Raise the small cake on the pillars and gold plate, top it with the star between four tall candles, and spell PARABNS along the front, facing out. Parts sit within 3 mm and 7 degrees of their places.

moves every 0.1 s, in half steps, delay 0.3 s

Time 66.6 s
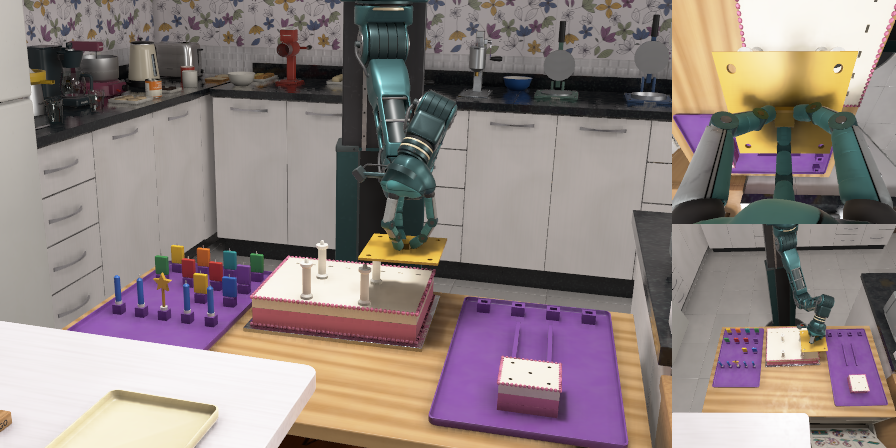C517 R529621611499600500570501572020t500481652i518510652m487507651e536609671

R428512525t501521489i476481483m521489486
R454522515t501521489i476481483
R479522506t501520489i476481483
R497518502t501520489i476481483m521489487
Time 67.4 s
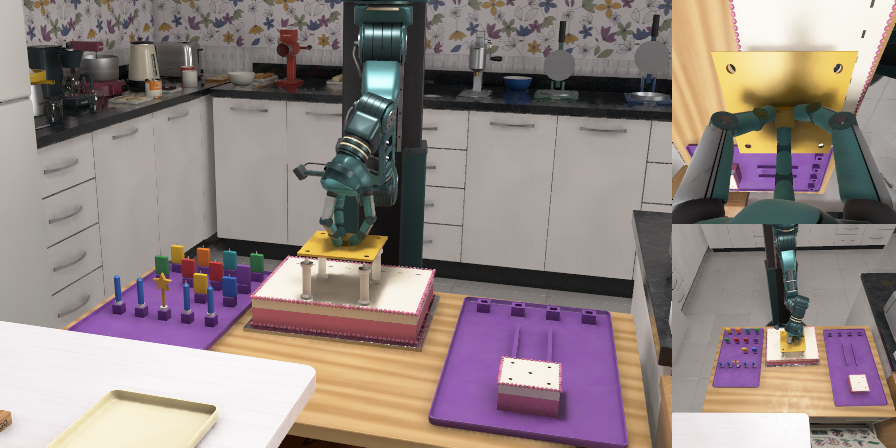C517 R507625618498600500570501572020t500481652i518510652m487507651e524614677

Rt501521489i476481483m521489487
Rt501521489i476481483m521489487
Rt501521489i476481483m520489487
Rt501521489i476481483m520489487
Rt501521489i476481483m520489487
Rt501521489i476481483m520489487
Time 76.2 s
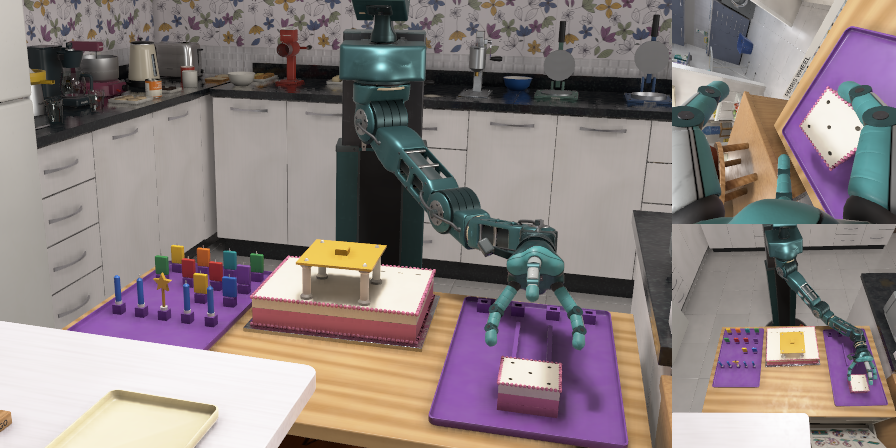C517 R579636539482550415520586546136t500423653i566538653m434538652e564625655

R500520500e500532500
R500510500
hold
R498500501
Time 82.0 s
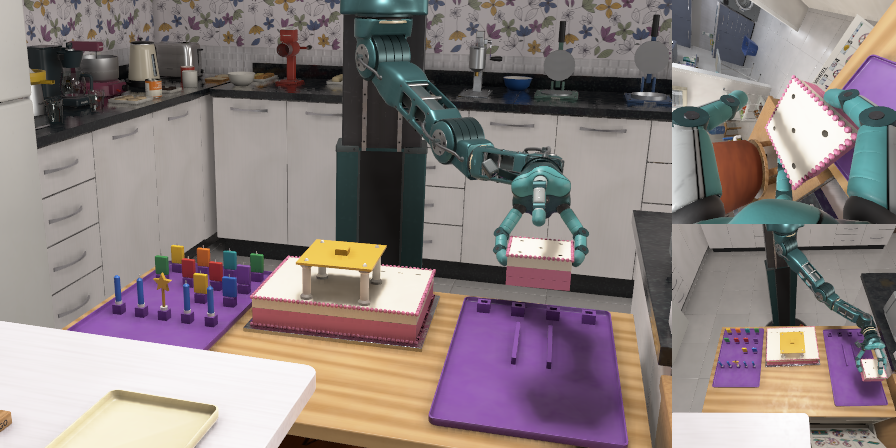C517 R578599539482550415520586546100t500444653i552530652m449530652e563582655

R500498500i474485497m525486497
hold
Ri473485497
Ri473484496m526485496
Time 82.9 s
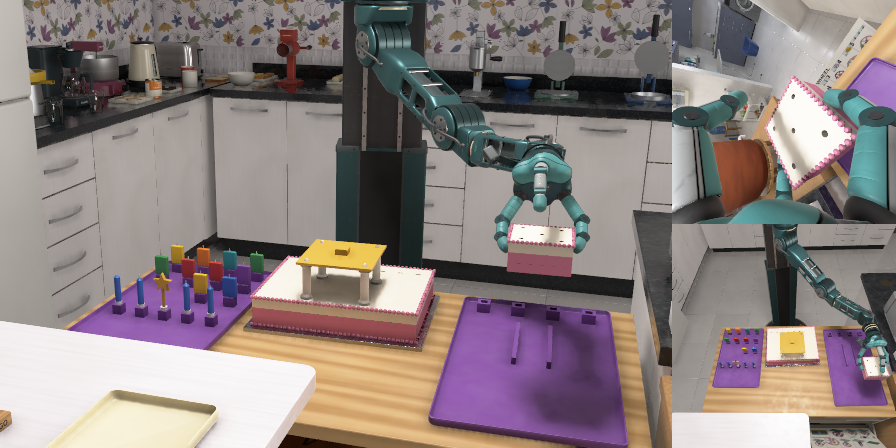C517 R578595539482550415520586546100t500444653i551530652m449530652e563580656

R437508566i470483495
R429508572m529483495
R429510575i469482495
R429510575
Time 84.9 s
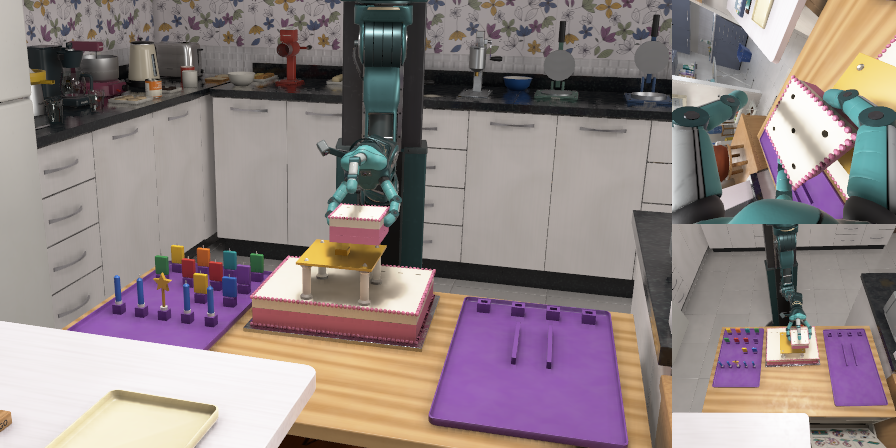C517 R509608612483550415520586547099t500444653i551530652m449529652e529629726

R498514501
Rm535480492
Ri462478491
R500500500m536479492
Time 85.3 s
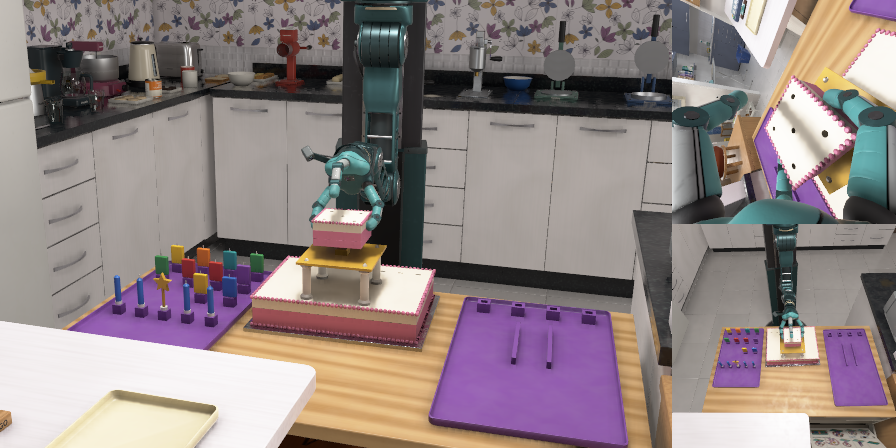C517 R504612616483550415520586547099t500444653i551530652m449529652e530628731

hold
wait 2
R502502499501500502500
R503508498504500502500m537479492
R502516499
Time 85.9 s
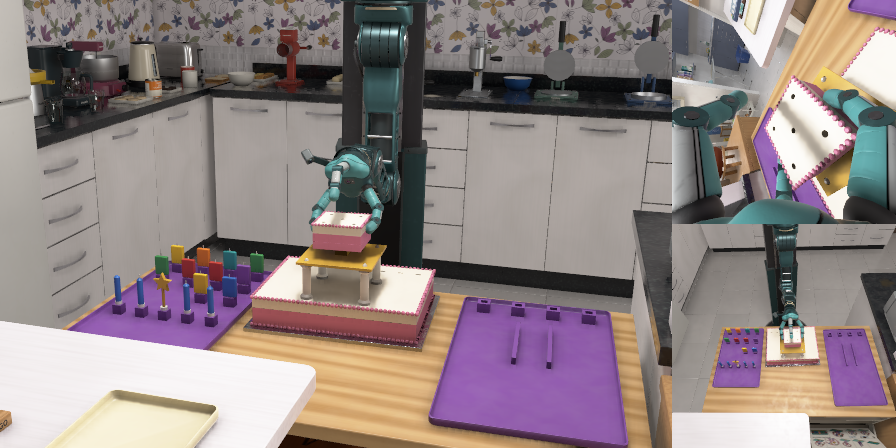C517 R504613616483550415520586547099t500444653i551530652m449529652e530628732

R500520500
hold
R501504502m538478492
hold
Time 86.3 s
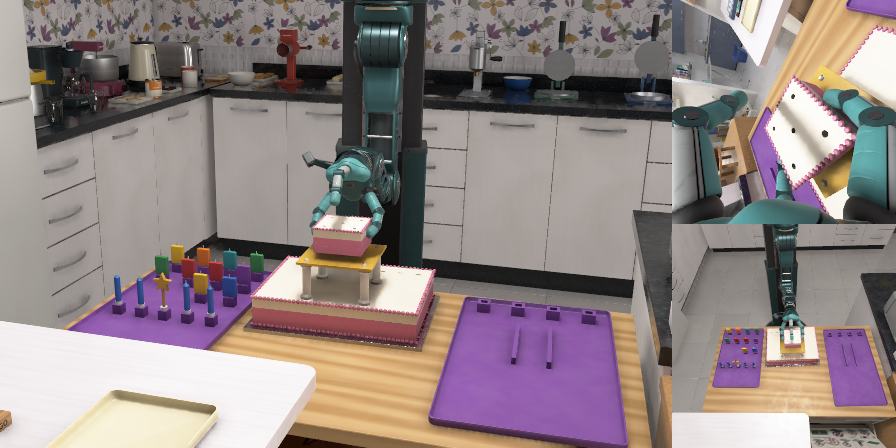C517 R505616616483552416519585548099t500444653i551530652m449529652e530628732

hold
R500508500
R500516500
R500512500
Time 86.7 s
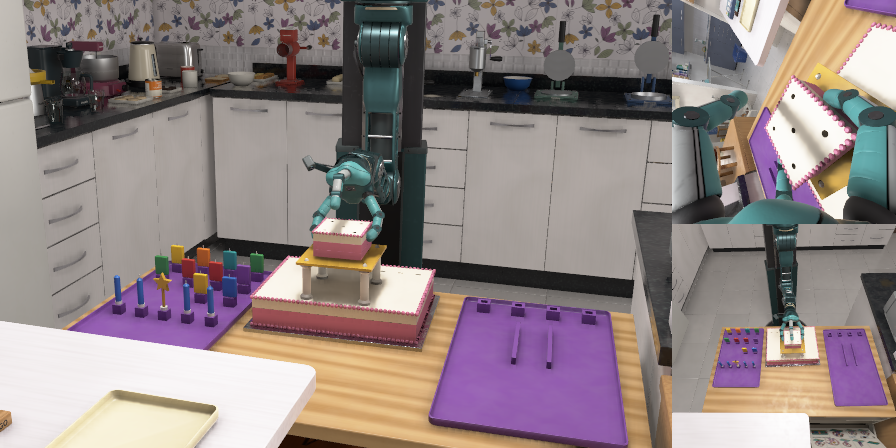C517 R505617616483552416519585548099t500444653i551530652m449529652e530628732

hold
hold
Rt500495500i466480494m534480494
Rt500489500i470483497m529483497
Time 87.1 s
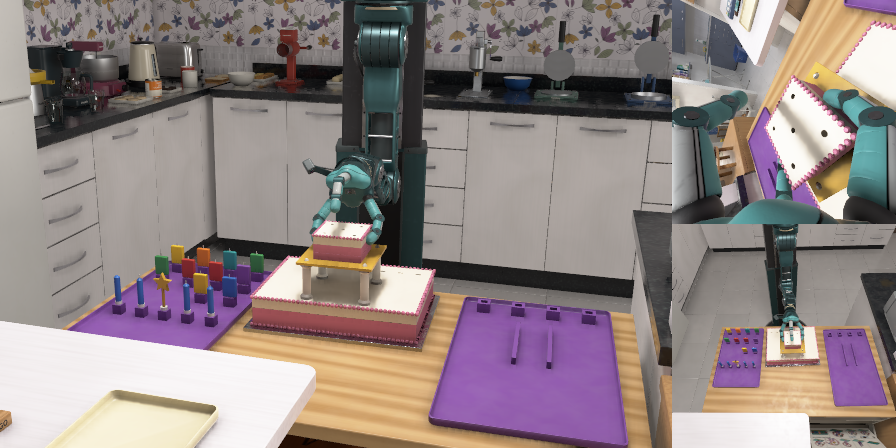C517 R505619616482551416519586548099t500444653i551530652m449529652e530628733

Rt500485499i476486500m523486500
R500506500t500488499i478488501m521488501
Ri480489502m519489502
Rt500498500i483490501m517490501
Ri485491501m515492501
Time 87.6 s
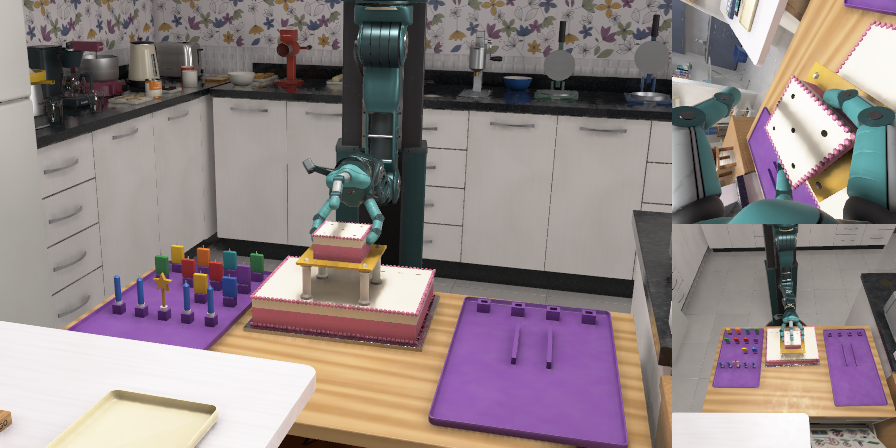C517 R505618616482551416519586548108t500431653i551530653m449530653e530628733

Ri487493501m512493501
Ri489494500m510494500
Ri491495500m508495500
Ri494496500m506497500
Ri496498500m504498500
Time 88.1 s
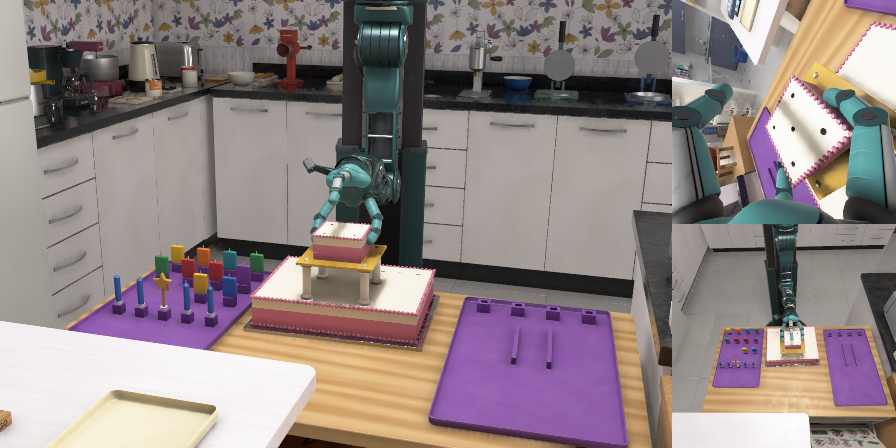C517 R505618616482551416519586548112t500427652i552530655m448530655e530628733

Ri498499500m502499500
Ri500500499m500500499
Ri502501499m498501499
Ri504502499m496502499
Ri505503499m495503499
Ri506504499m493504499
Ri506504499m494504499
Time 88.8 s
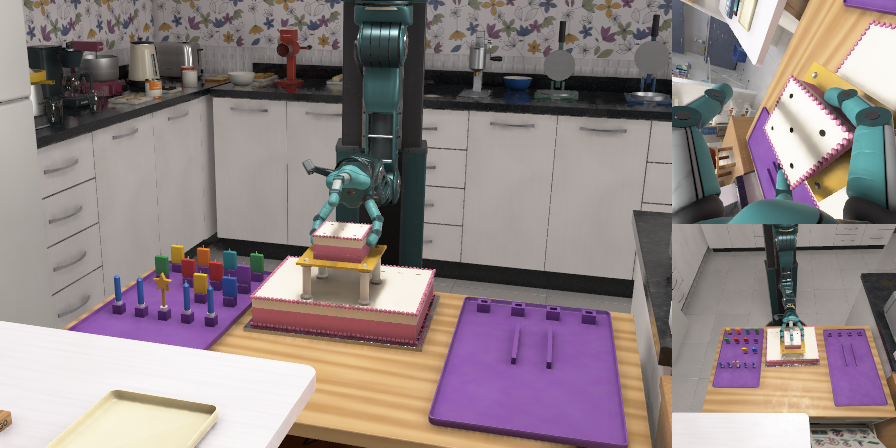C517 R505619616483552416519585549115t500427652i554531654m446531654e530628733

Ri505503499
hold
hold
hold
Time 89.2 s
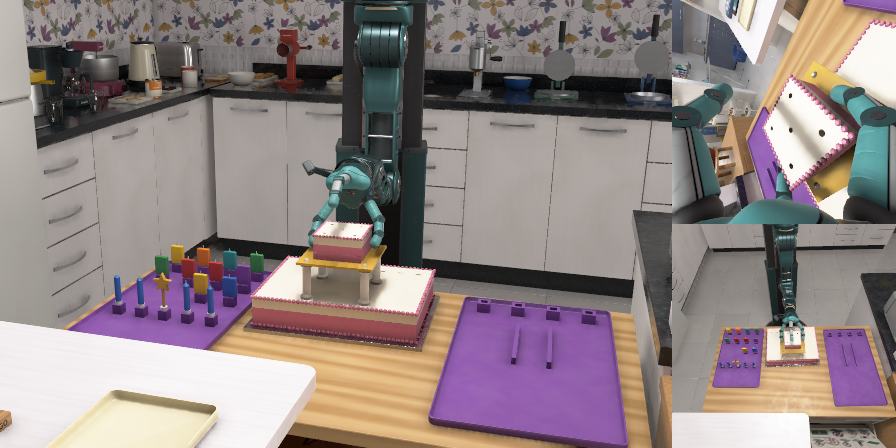C517 R505619616483552416519585549126t500427652i561535653m439535653e530628733

hold
R500496500
R500482500
R500464500
R500458500
R500458500
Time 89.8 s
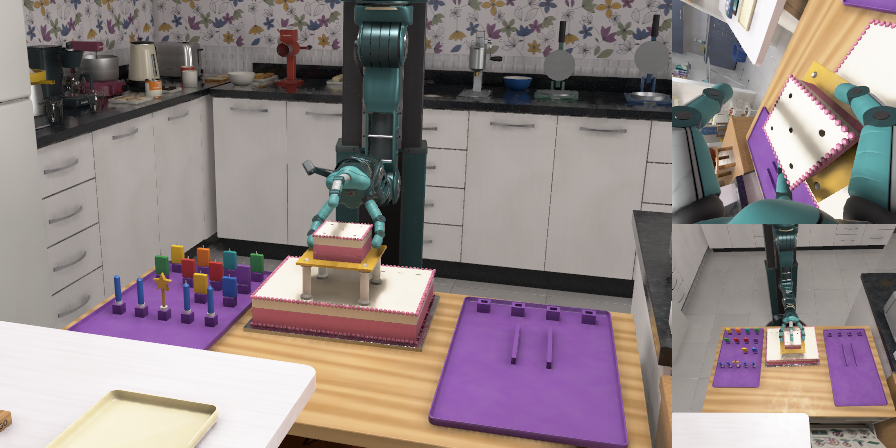C517 R505619616483552416519585549128t500427652i563536652m438536653e530628733

R500464500
R500472500
R500480500
R500488500
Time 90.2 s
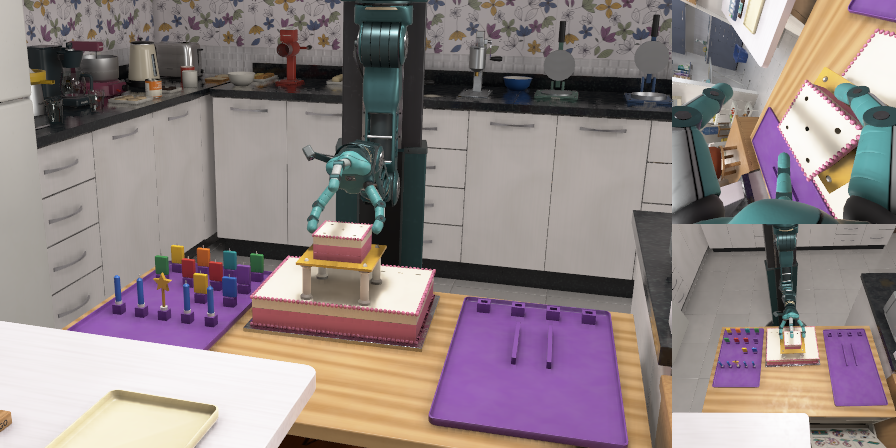C517 R505610616483552416519585549128t500427652i563536652m438536653e529629728

hold
R499498498
hold
R500500500
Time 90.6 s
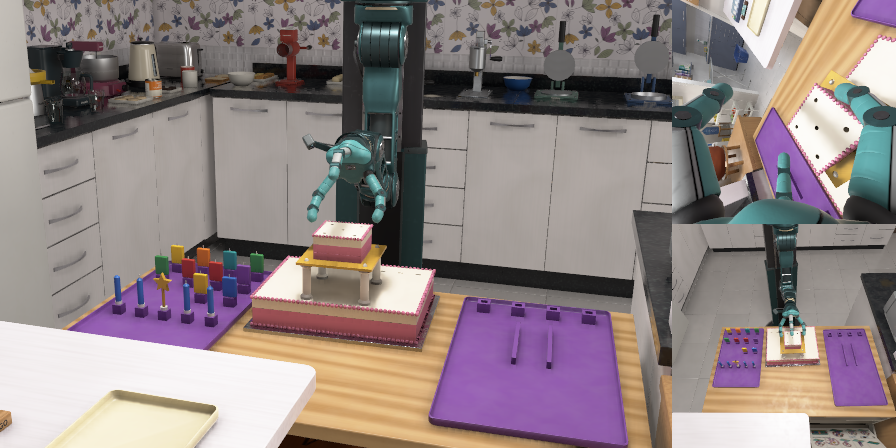C517 R505606616483552416519585549128t500427652i563536652m438536653e529629726

hold
B500500496
B500500490
B500500481
B500500473
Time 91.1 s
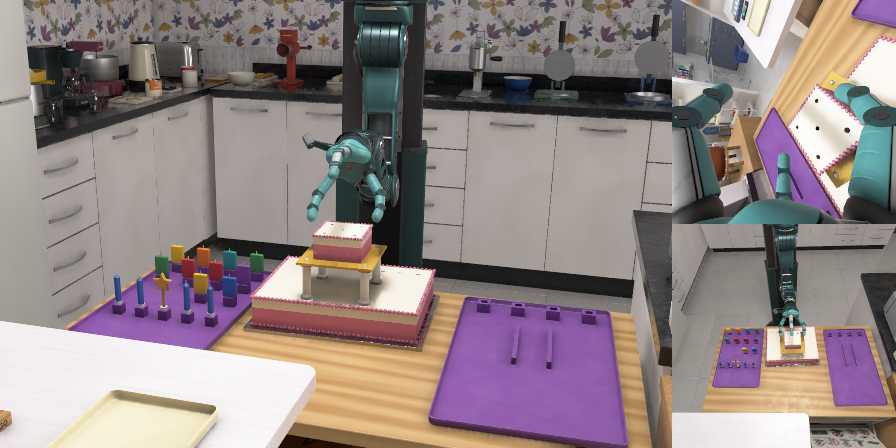C517 R505606616483552416519585549128t500427652i563536652m438536653e529629726

R497500500 B500500466
B500500459
B500500452
B500500446
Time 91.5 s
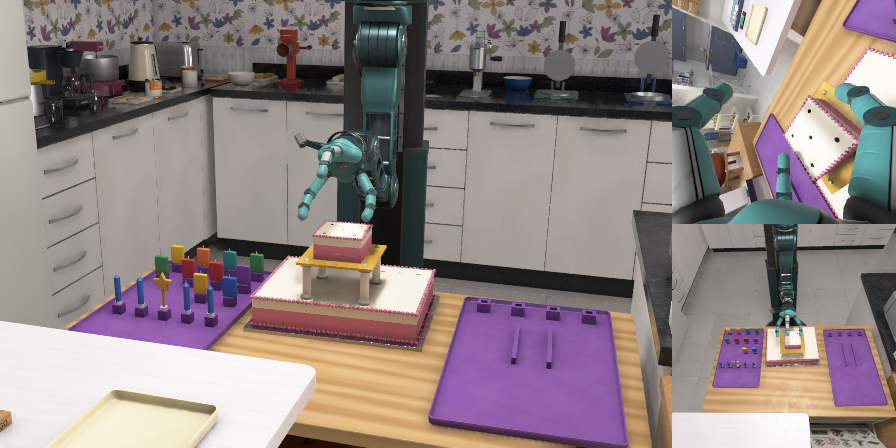C517 R497606618477552417522585547128t500427652i563536652m438536653e527629726

B500500441
R498500501 B500500436
B500500431
B500500426
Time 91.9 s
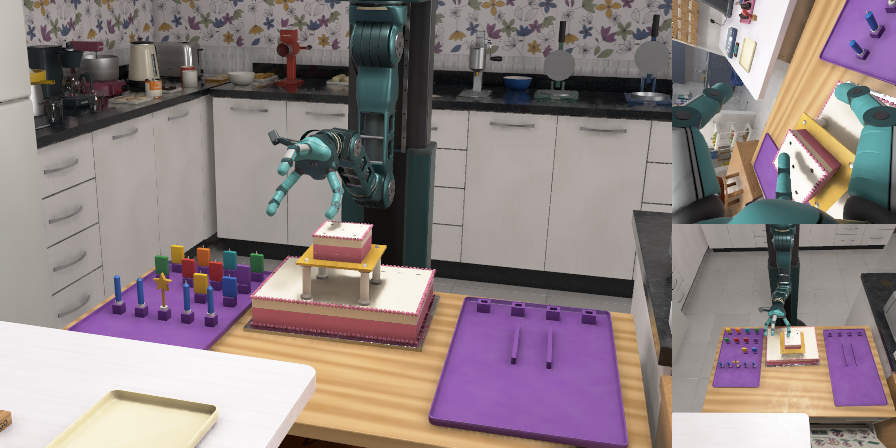C517 R478606624465552422529585543128t500427652i563536652m438536653e524629727

B500500423
B500500420
B500500418
B500500416
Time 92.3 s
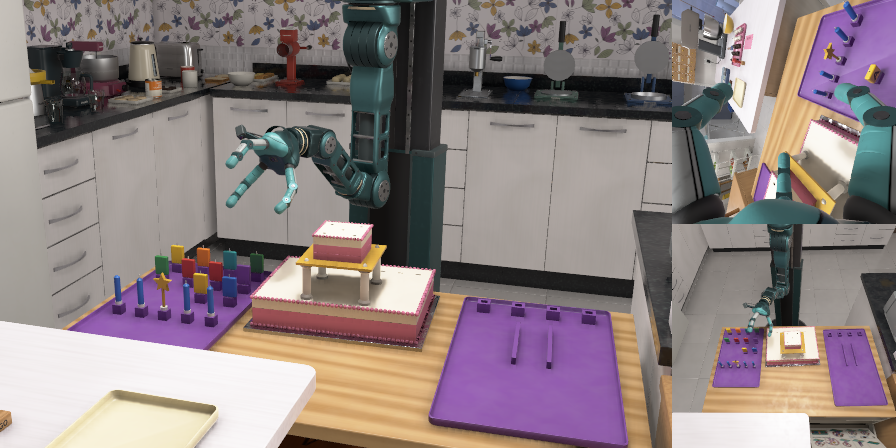C517 R453606638450552431537585536128t500427652i563536652m438536653e521629729

B500500415
B500500416
B500500417
B500500418
